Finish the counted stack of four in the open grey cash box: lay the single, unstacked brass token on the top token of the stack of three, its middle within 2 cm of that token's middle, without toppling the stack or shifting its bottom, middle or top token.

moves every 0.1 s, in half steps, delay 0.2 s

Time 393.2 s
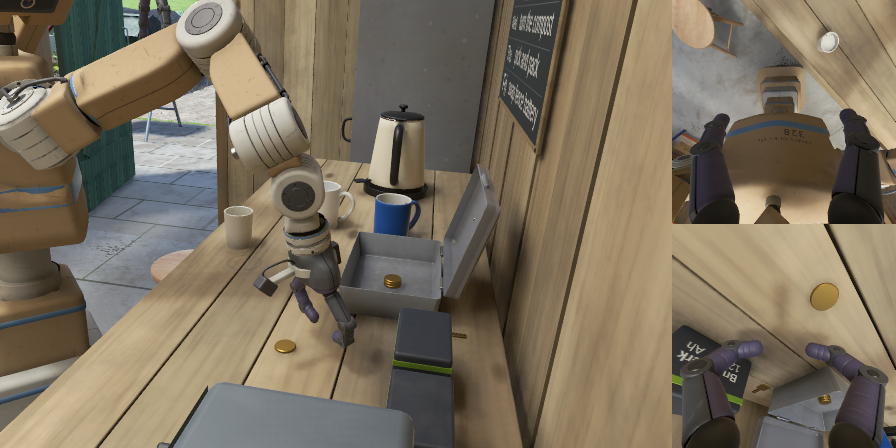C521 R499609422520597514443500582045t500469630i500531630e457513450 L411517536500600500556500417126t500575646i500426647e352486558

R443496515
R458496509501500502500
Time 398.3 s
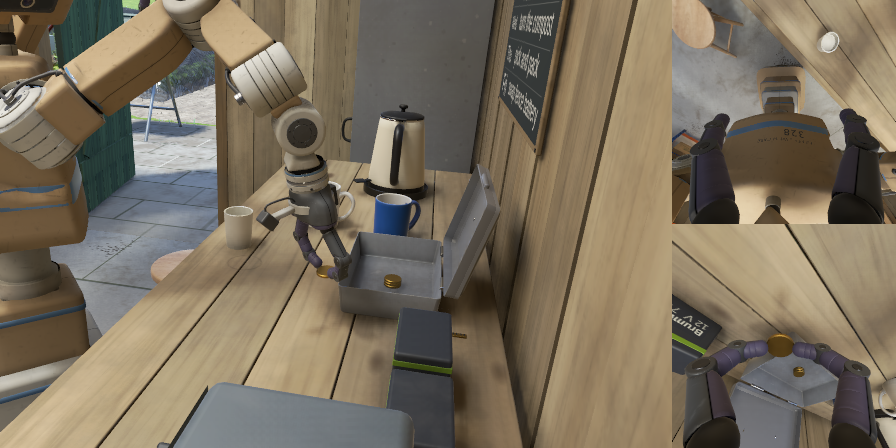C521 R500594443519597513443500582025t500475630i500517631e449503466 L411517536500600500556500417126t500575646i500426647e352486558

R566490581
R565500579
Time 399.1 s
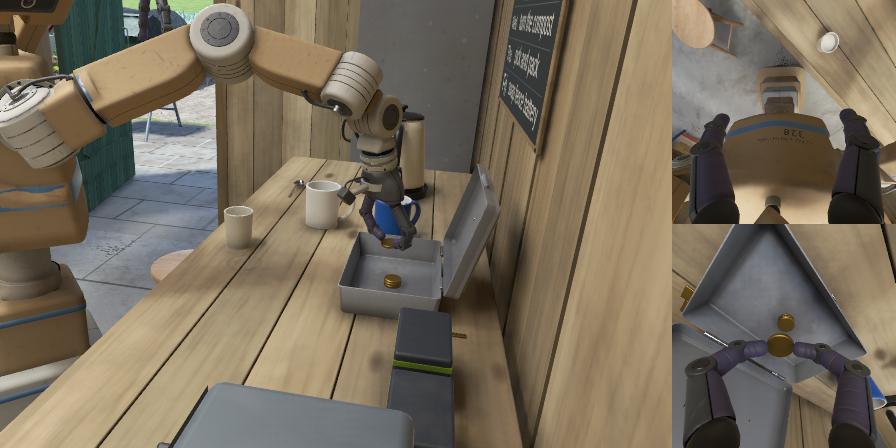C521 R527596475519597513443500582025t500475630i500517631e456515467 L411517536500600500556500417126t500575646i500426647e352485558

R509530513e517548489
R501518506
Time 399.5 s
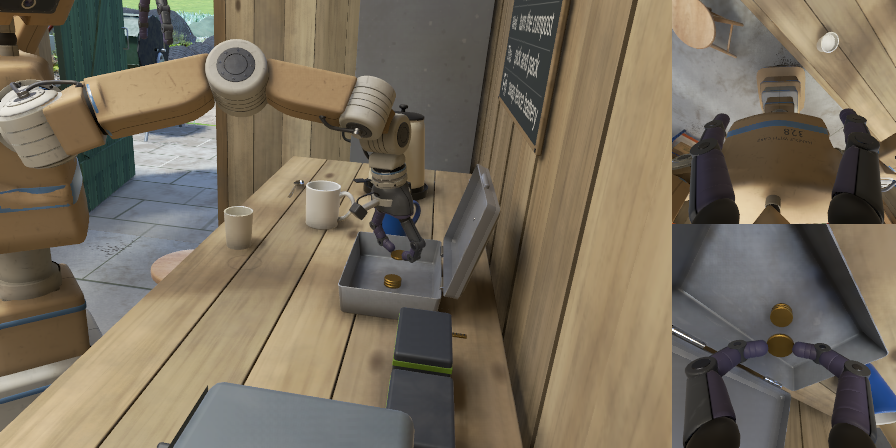C521 R532604480519597513443500582025t500475630i500517631e461527466 L411517536500600500556500417126t500575646i500426647e352486558

hold
R496496500
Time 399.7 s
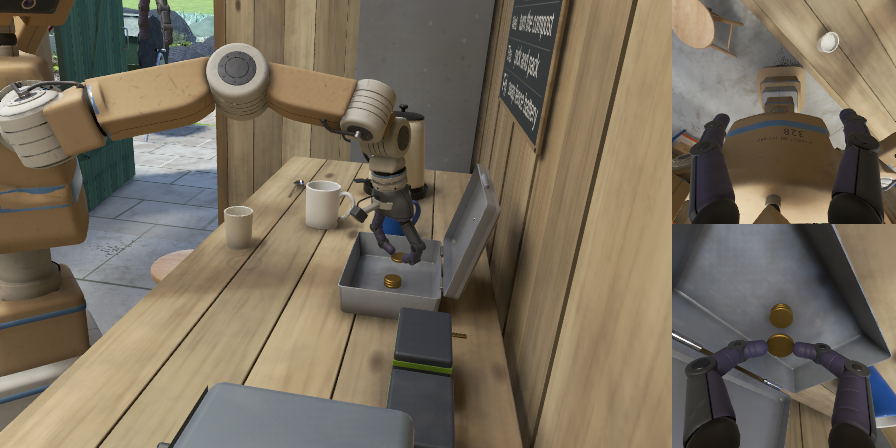C521 R532605480519597514443500582025t500475630i500517631e461528466 L411517536500600500556500417126t500575646i500426647e352486558

hold
hold
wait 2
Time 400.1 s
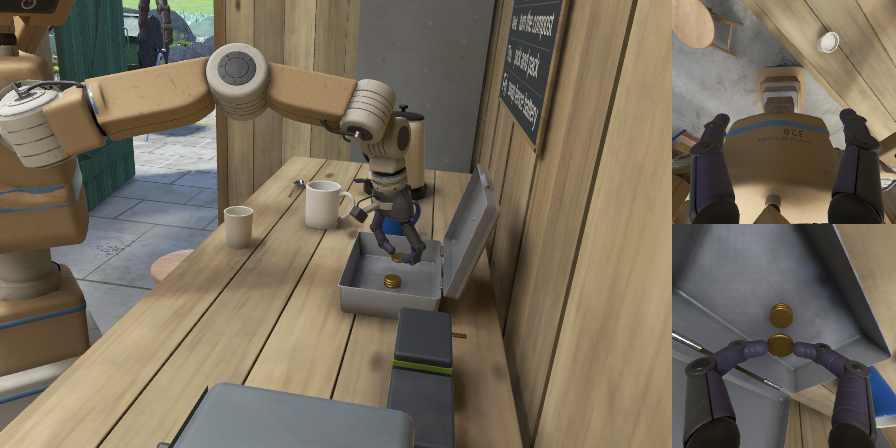C521 R532605480520597514443500582025t500475630i500517631e461528466 L411517536500600500556500417126t500575646i500426647e352486558

hold
R491496500
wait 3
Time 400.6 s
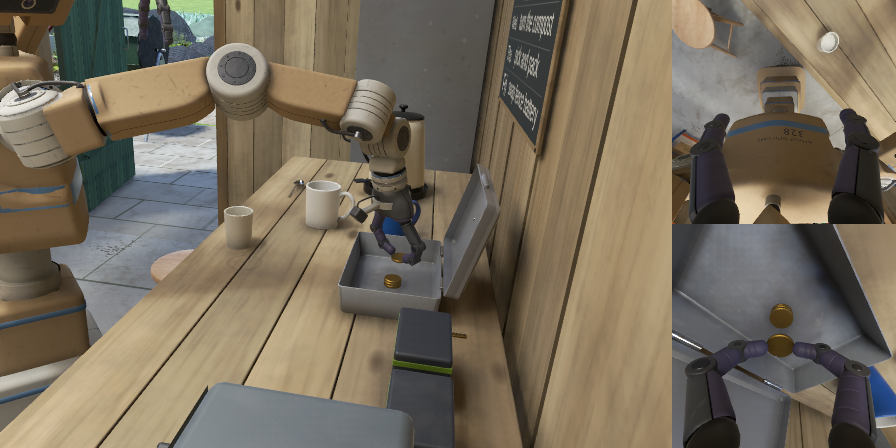C521 R532605480520597514443500582025t500475630i500517631e461528466 L411517536500600500556500417126t500575646i500426647e352486558

R487506495
R480516490
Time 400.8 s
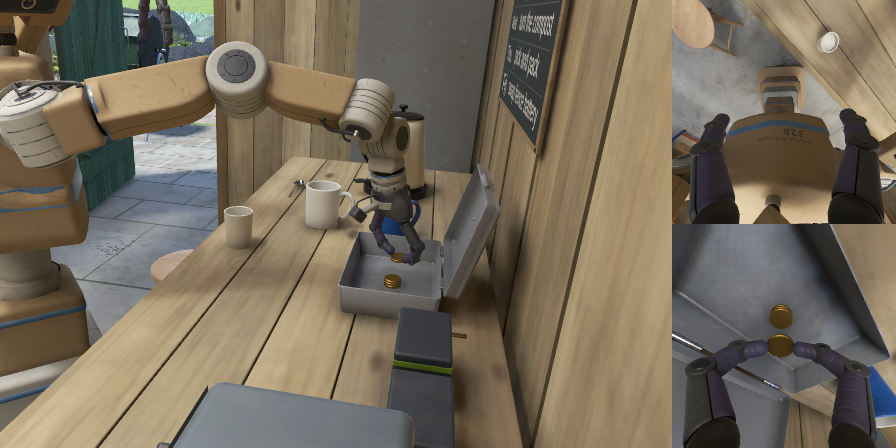C521 R532605480520597514443500582025t500475630i500517631e461528466 L411517536500600500556500417126t500575646i500426647e352486558

R480522490
R483524493
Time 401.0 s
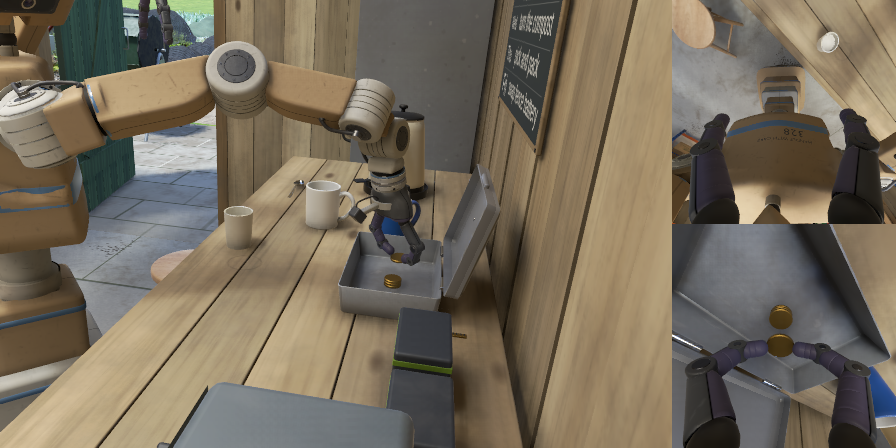C521 R531606479520597514443500582025t500475630i500517631e461528467 L411517536500600500556500417126t500575646i500426647e352486558

R489524496
R492520497
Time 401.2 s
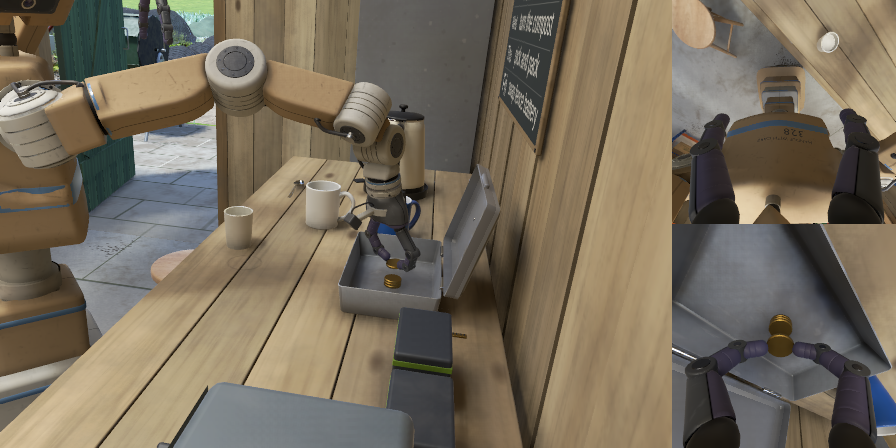C521 R529608478520597514443500582025t500475630i500517631e460527469 L411517536500600500556500417126t500575646i500426647e352486558

R495516498
R496508500
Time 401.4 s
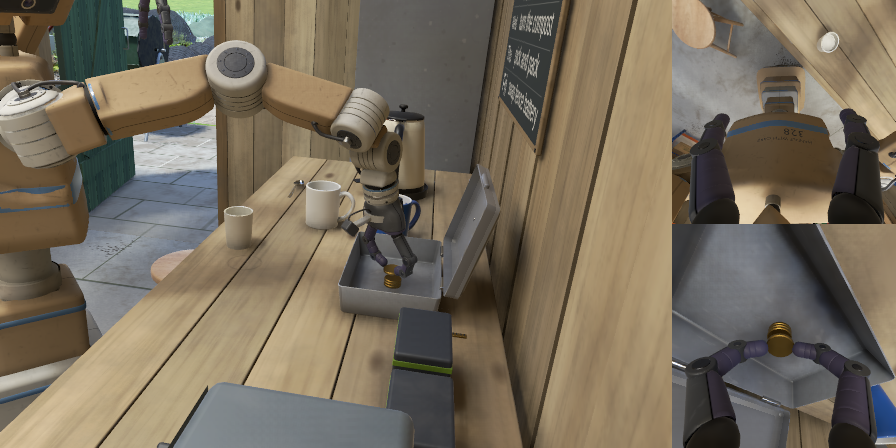C521 R529611478520597514443500582025t500475630i500517631e460528470 L411517536500600500556500417126t500575646i500426647e352486558

R496502500
hold
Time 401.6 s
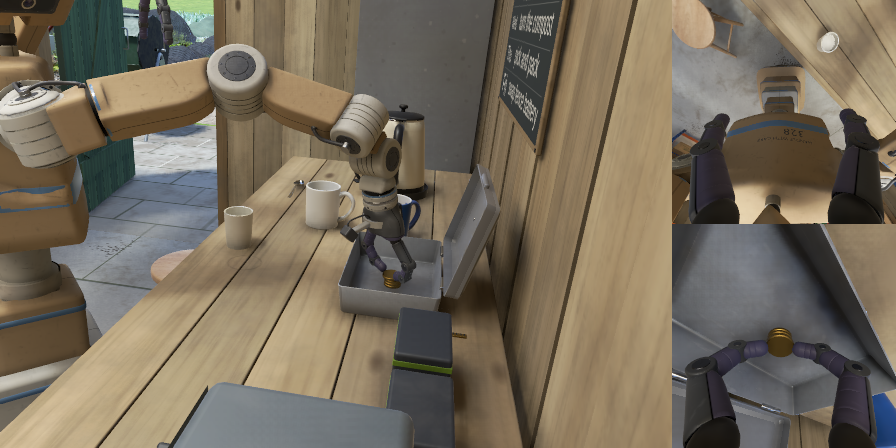C521 R528613478520597514443500582025t500475630i500517631e460529471 L411517536500600500556500417126t500575646i500426647e352486558

Ri500491496
hold
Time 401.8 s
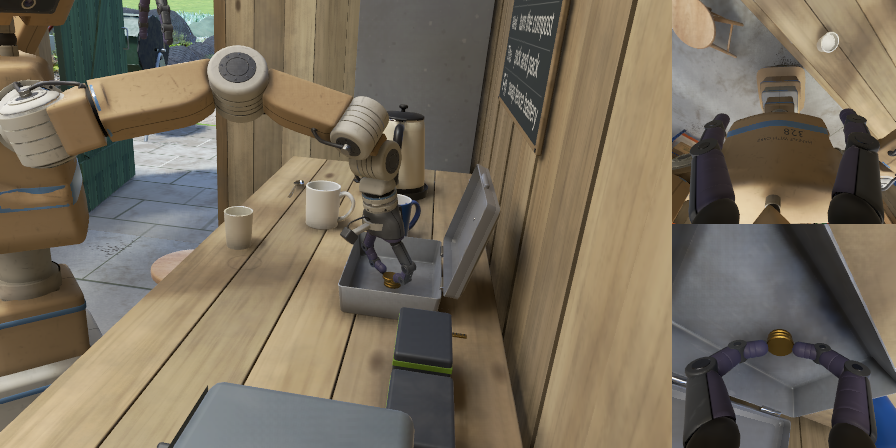C521 R528614478520597514443500582025t500475630i500517631e460530471 L411517536500600500556500417126t500575646i500426647e352486558

Rt500506498i500493497
Rt500502499i500497499
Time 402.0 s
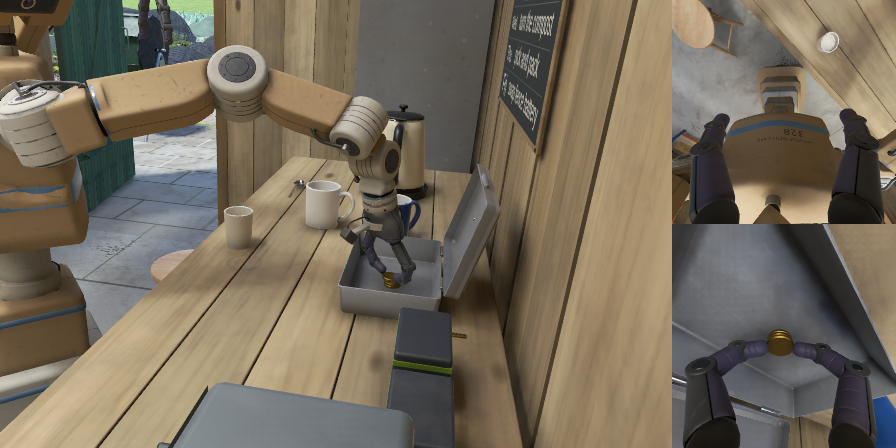C521 R528614478520597514443500582025t500475630i500517631e460530471 L411517536500600500556500417126t500575646i500426647e352486558

Rt500499500i500501500
Rt500496500i500503500
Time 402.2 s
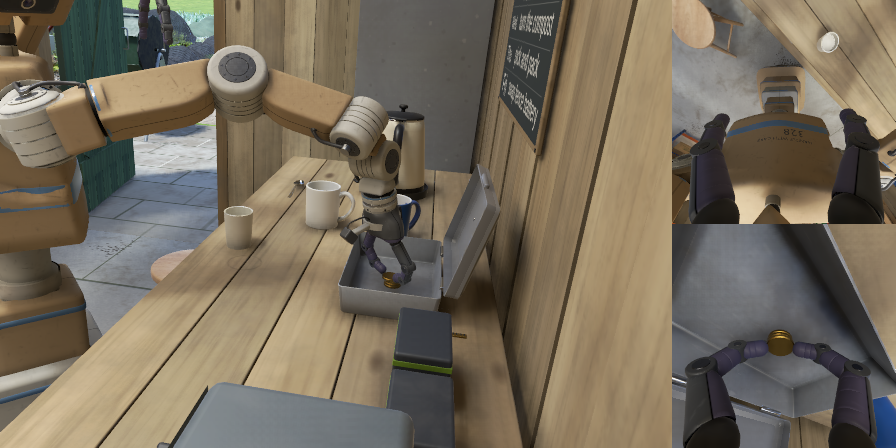C521 R528614478520597514443500582025t500475630i500517631e460530471 L411517536500600500556500417126t500575646i500426647e352486558

Rt500494501i500506500
Rt500490502i500515500
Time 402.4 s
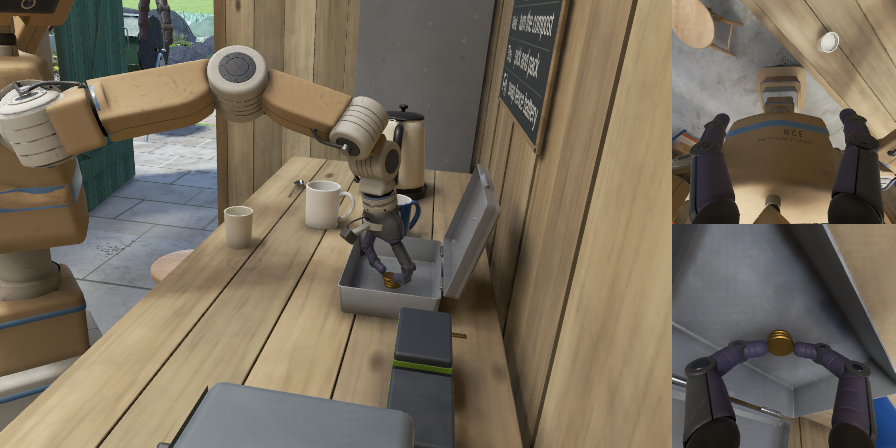C521 R528614478520597514443500582026t500475630i500517631e460530471 L411517536500600500556500417126t500575646i500426647e352486558

Rt500496500i500512500
hold
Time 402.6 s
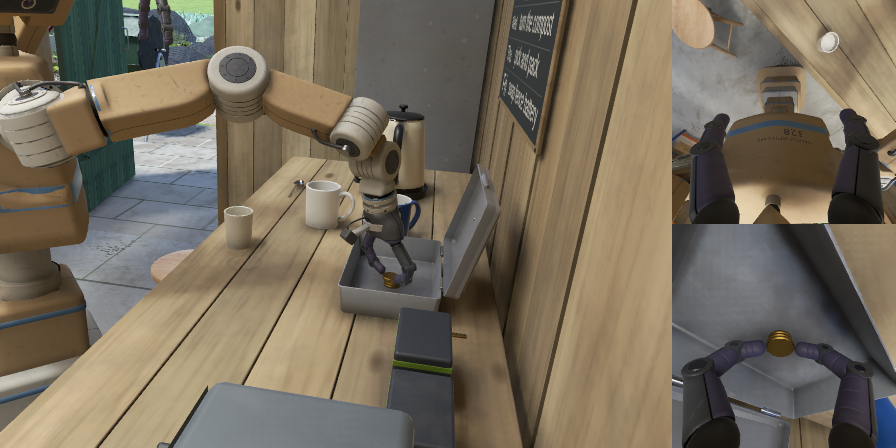C521 R528614478520597514443500582033t500471631i500521631e460530471 L411517536500600500556500417126t500575646i500426647e352486558

R496494500
R496484500t500501499
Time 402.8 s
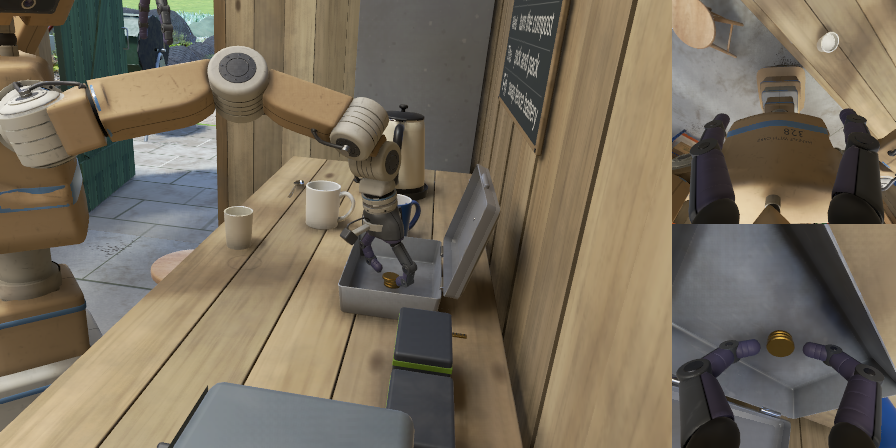C521 R528614478520597514443500582046t500467631i500529631e460530471 L411517536500600500556500417126t500575646i500426647e352486558

R496472500
R494458501
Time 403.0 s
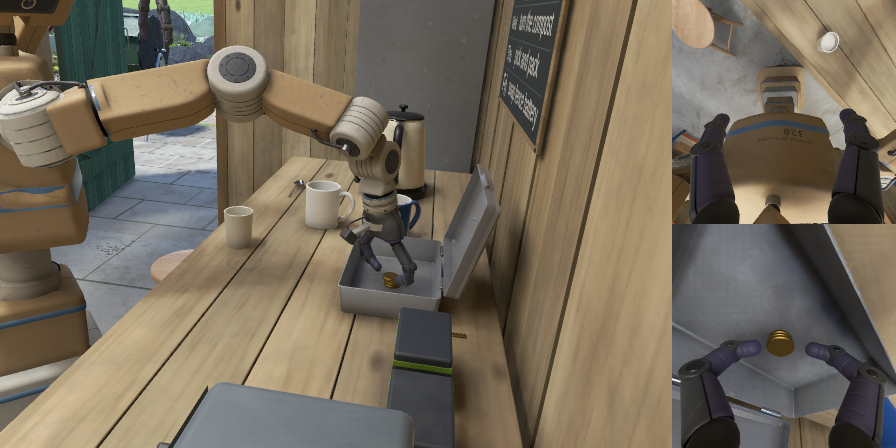C521 R528614478520597514443500582046t500468630i500531631e460530471 L411517536500600500556500417126t500575646i500426647e352486558

R491446500
R488434497
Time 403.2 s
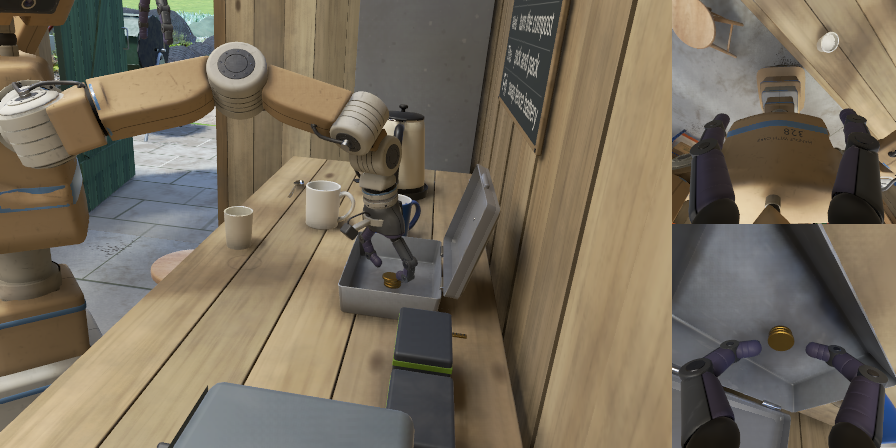C521 R528611477520597514443500582046t500468630i500531631e460528471 L411517536500600500556500417126t500575646i500426647e352486558

R486426494
R482416491
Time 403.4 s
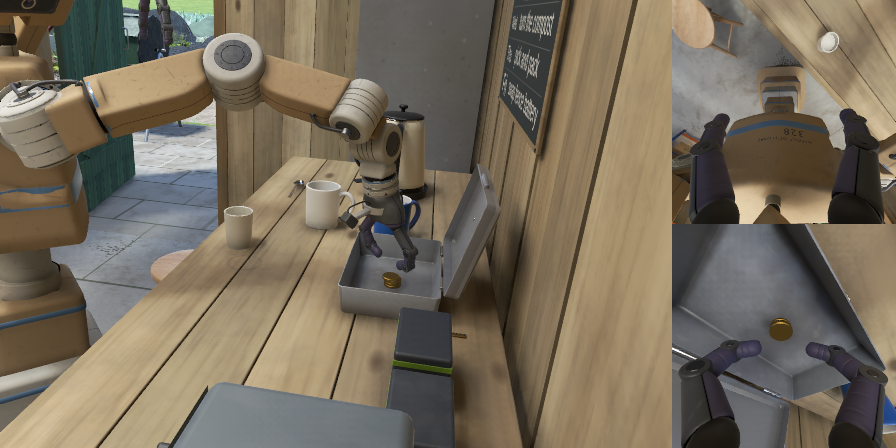C521 R528605477520597514443500582046t500468630i500531631e459525471 L411517536500600500556500417126t500575646i500426647e352486558

R479410488
R480420490
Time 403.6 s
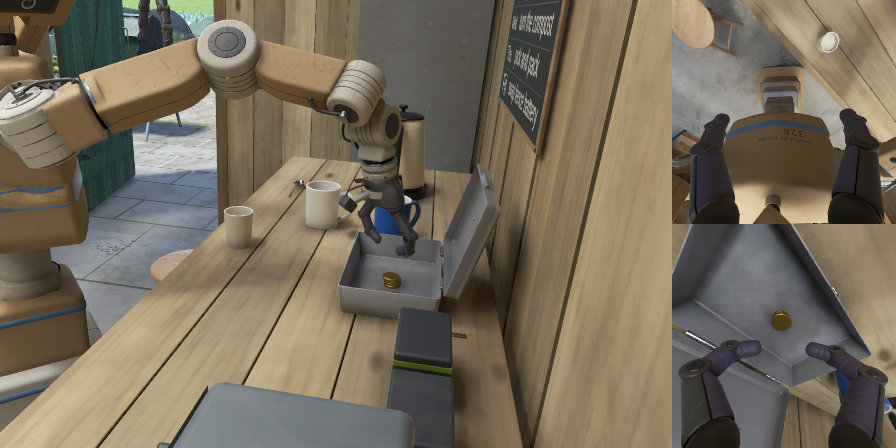C521 R527598477520597514443500582046t500468630i500531631e458521470 L411517536500600500556500417126t500575646i500426647e352486558

R485438492
R488466495
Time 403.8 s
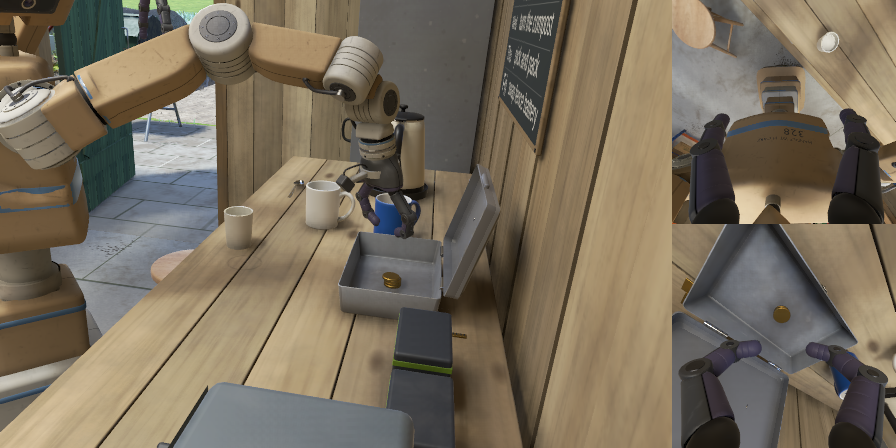C521 R525588475520597514443500582046t500468630i500531631e455515469 L411517536500600500556500417126t500575646i500426647e352486558

R493486499
hold
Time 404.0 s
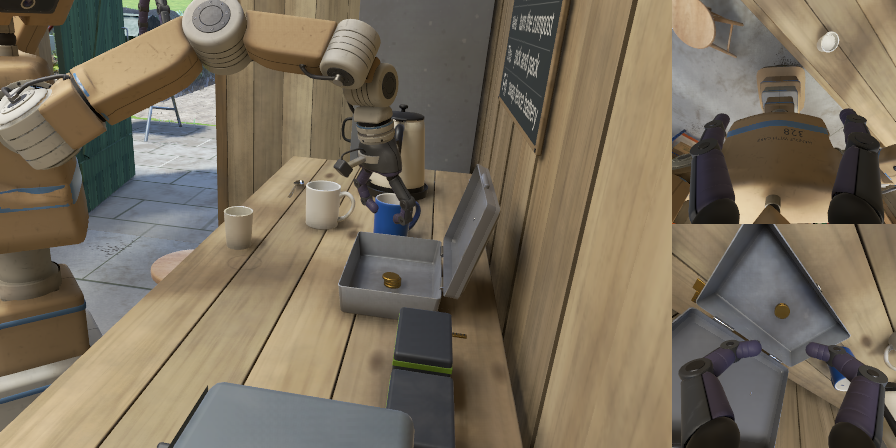C521 R524583475520597514443500582046t500468630i500531631e454512468 L411517536500600500556500417126t500575646i500426647e352486558

hold
hold
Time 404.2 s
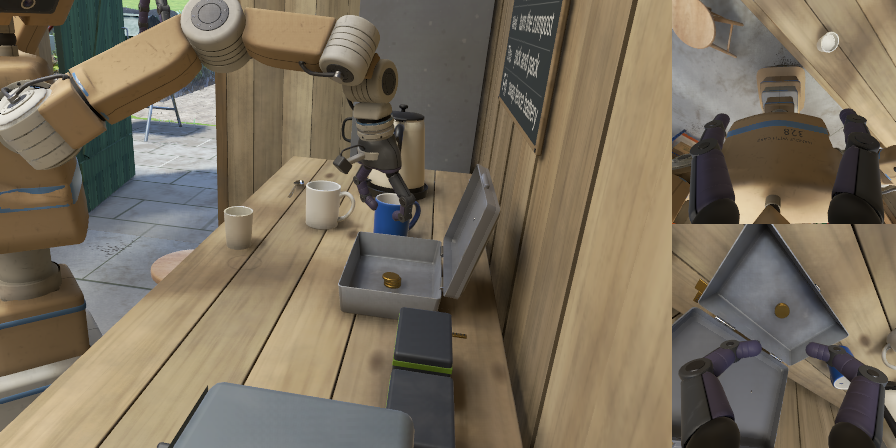C521 R524583475520597514443500582046t500468630i500531631e453511467 L411517536500600500556500417126t500575646i500426647e352486558

hold
hold
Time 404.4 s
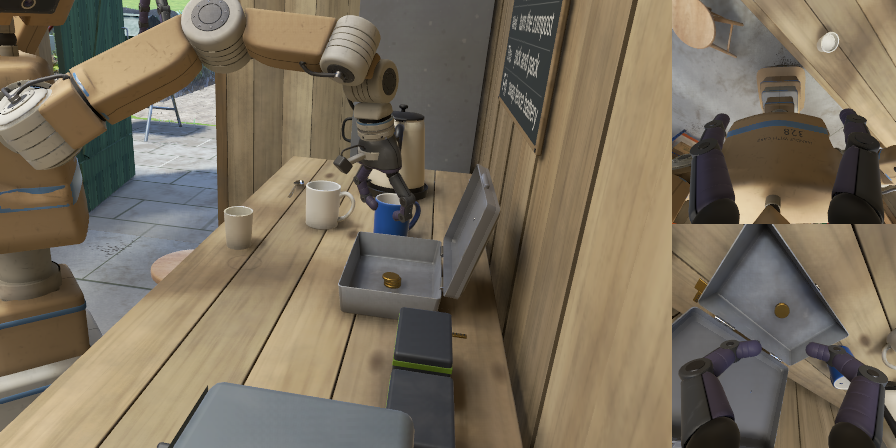C521 R524583475520597514443500582046t500468630i500531631e454511467 L411517536500600500556500417126t500575646i500426647e352486558

R496496500
hold
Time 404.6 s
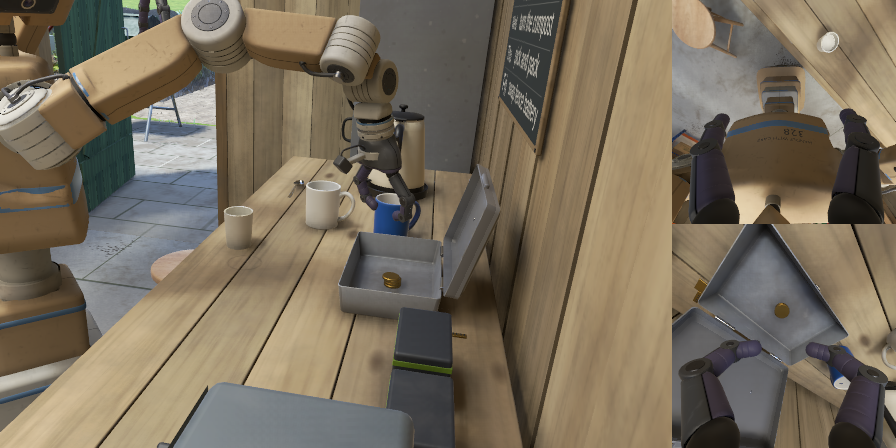C521 R524583475520597514443500582046t500468630i500531631e454511467 L411517536500600500556500417126t500575646i500426647e352486558

hold
hold
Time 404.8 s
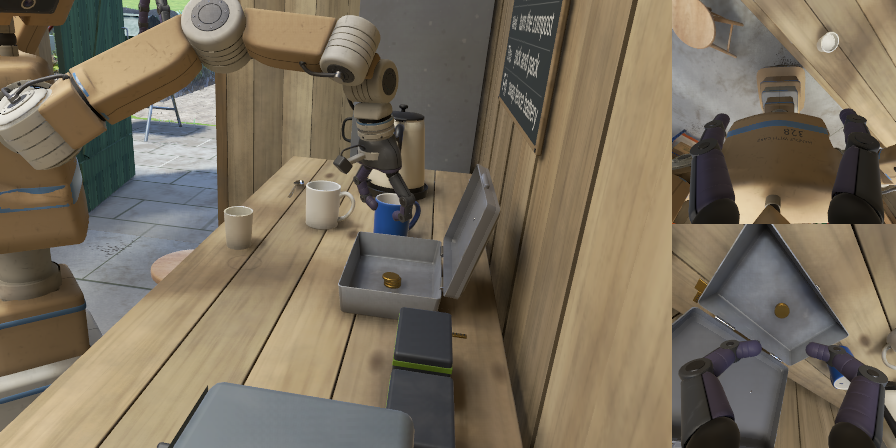C521 R524583474520597514443500582046t500468630i500531631e454511467 L411517536500600500556500417126t500575646i500426647e352486558

hold
hold
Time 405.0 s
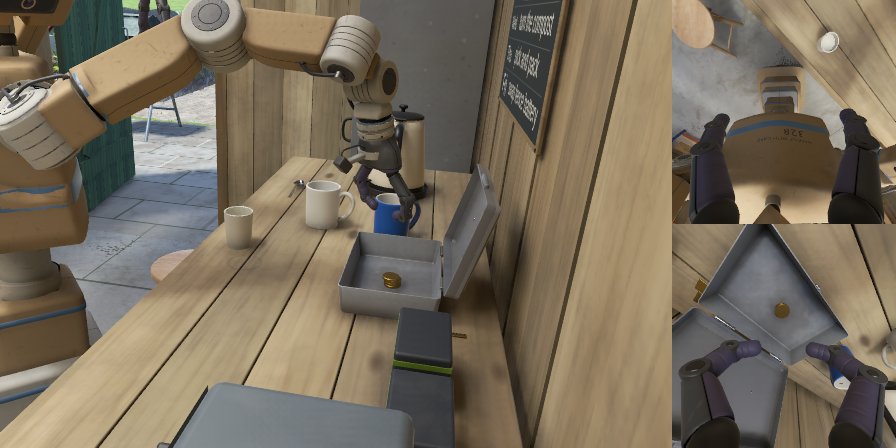C521 R524583474520597514443500582046t500468630i500531631e454511467 L411517536500600500556500417126t500575646i500426647e352486558

done
